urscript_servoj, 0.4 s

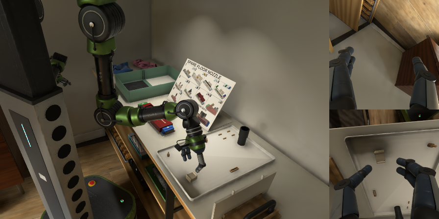R joints 76 -9 120 -25 -82 -139, 126 -583 865, 3 2 -100, 50 86 3, 55, tips 0 -36 145, 12 35 146, -12 35 146. L joints 34 -23 128 -28 -110 -35, 282 427 853, 33 34 -88, -94 6 -33, 126, tips 0 75 145, 12 -74 147, -12 -74 147. Torso joints 638. Base. Camera -496 -797 1529, 74 41 -53, 50 -86 2
servoj([1.3323, -0.1539, 2.0931, -0.4399, -1.4313, -2.4219]) # right
rq_move(145) # right
set_thumb([0.000, -0.036, 0.145]) # right
set_index([0.012, 0.035, 0.146]) # right
set_middle([-0.012, 0.035, 0.146]) # right
servoj([0.5866, -0.3991, 2.2311, -0.4929, -1.9256, -0.6137]) # left
rq_move(0) # left
set_thumb([0.000, 0.075, 0.145]) # left
set_index([0.012, -0.074, 0.147]) # left
set_middle([-0.012, -0.074, 0.147]) # left
set_torso([0.638])
set_base([0.000, 0.000, 0.0000])

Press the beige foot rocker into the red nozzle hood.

servoj([1.3763, -0.1607, 2.0478, -0.3860, -1.3454, -2.5070]) # right
set_middle([-0.012, 0.036, 0.146]) # right
